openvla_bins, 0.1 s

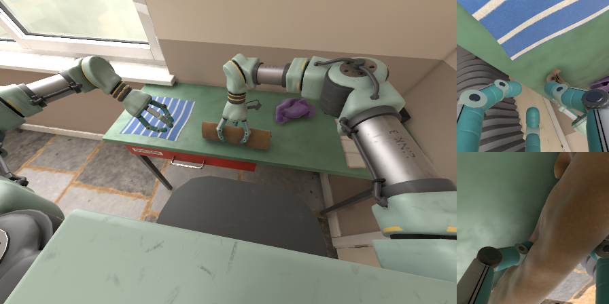R 22 -66 616, -3 72 70, -15 68 -71, 46, tips 0 -5 145, 37 25 147, -36 25 147. L -228 -104 572, 63 51 58, 16 -82 55, 33, tips 0 25 146, 21 -12 147, -21 -12 147. Base. Head 10 56. Camera 1243, 0 -56 -83

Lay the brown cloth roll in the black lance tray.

129 125 130 128 128 128 57 128 128 128 128 128 128 128 128 128 128 128 128 128 128 128 60 128 128 128 128 128 128 128 128 128 128 128 128 128 128
